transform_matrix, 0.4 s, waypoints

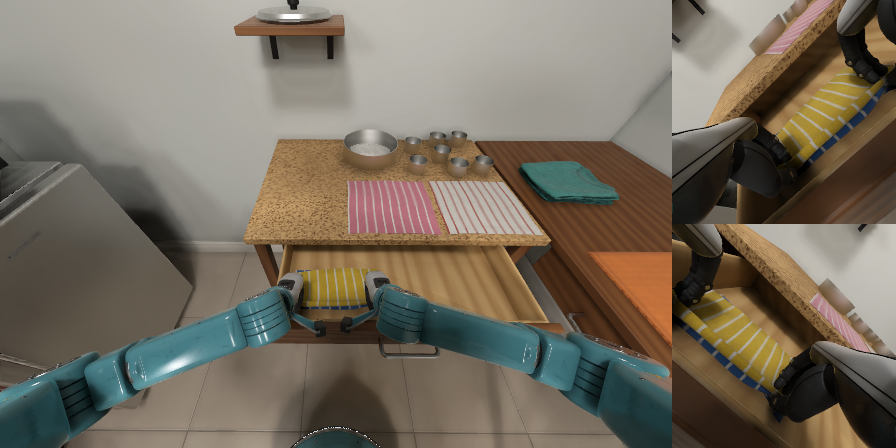R 450 -87 699, 2 0 -100, 100 -1 2, 9, tips 16 37 123, 21 60 124, 4 61 125. L 445 95 700, 2 0 -100, -100 1 -2, 2, tips 16 -40 122, 21 -56 124, 4 -59 124. Base. Head 0 47. Camera 193 0 1256, 68 0 -73, 0 -100 0
right matrix: 0.007 1.000 0.016 0.450 1.000 -0.007 0.000 -0.087 0.000 0.016 -1.000 0.699; gripper: 0.009; thumb: 0.016 0.037 0.123; index: 0.021 0.060 0.124; middle: 0.004 0.061 0.125
left matrix: -0.010 -1.000 0.018 0.445 -1.000 0.010 0.001 0.095 -0.001 -0.017 -1.000 0.700; gripper: 0.002; thumb: 0.016 -0.040 0.122; index: 0.021 -0.056 0.124; middle: 0.004 -0.059 0.124
base: 0.000 0.000 0.000
head: 0.000 0.819

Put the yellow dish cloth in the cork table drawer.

right gripper: 0.001; thumb: 0.016 0.043 0.122; index: 0.021 0.055 0.124; middle: 0.004 0.057 0.125
left matrix: -0.010 -1.000 0.017 0.445 -1.000 0.010 0.001 0.095 -0.001 -0.017 -1.000 0.699; thumb: 0.016 -0.039 0.122; index: 0.021 -0.055 0.124; middle: 0.004 -0.058 0.124
head: 0.000 0.822
